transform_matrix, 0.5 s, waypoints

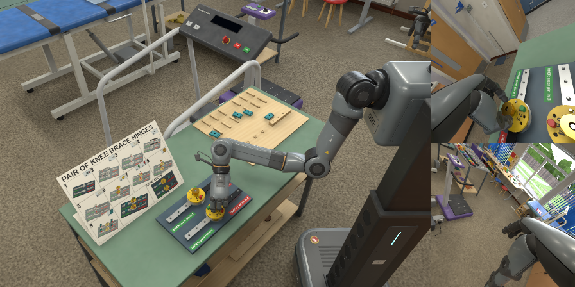R 472 -153 476, 0 -1 -100, 94 -34 0, 96, tips 17 -13 122, 29 106 123, 6 107 125, -18 107 121. L -72 667 91, 0 0 -100, 100 -3 0, 15, tips 17 -24 123, 25 -68 125, 6 -44 75, -13 -40 67. Base. Camera -823 680 1142, 72 -1 -70, -1 -100 0
right matrix: 0.344 0.939 -0.004 0.472 0.939 -0.344 -0.008 -0.153 -0.009 -0.001 -1.000 0.476; gripper: 0.096; thumb: 0.017 -0.013 0.122; index: 0.029 0.106 0.123; middle: 0.006 0.107 0.125; ring: -0.018 0.107 0.121
left matrix: 0.028 1.000 -0.002 -0.072 1.000 -0.028 -0.002 0.667 -0.002 -0.002 -1.000 0.091; gripper: 0.015; thumb: 0.017 -0.024 0.123; index: 0.025 -0.068 0.125; middle: 0.006 -0.044 0.075; ring: -0.013 -0.040 0.067
base: 0.000 0.000 0.000

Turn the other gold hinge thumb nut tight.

right matrix: 0.345 0.939 -0.004 0.472 0.939 -0.345 -0.009 -0.154 -0.009 0.000 -1.000 0.475
left matrix: 0.360 0.933 0.003 -0.073 0.933 -0.360 0.000 0.668 0.001 0.003 -1.000 0.089; gripper: 0.000; thumb: 0.018 -0.036 0.120; index: 0.024 -0.053 0.121; middle: 0.006 -0.044 0.072; ring: -0.013 -0.040 0.064
